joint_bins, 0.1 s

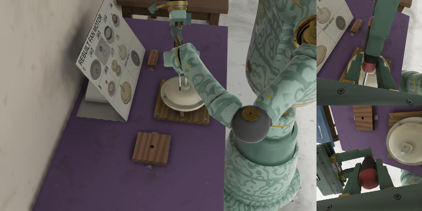R joints 65 26 -55 111 111 -98 -77, 417 8 288, -1 60 -80, 1 -80 -60, 26. L joints 77 46 -81 115 115 -54 -18, 415 33 258, 0 -76 -64, -100 0 1, 27. Torso joints 382. Base. Camera 529 1022 1090, -3 -68 -73, -100 4 0

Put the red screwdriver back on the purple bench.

128 128 128 128 128 128 128 1 128 128 128 128 128 128 128 0 128 128 128 128
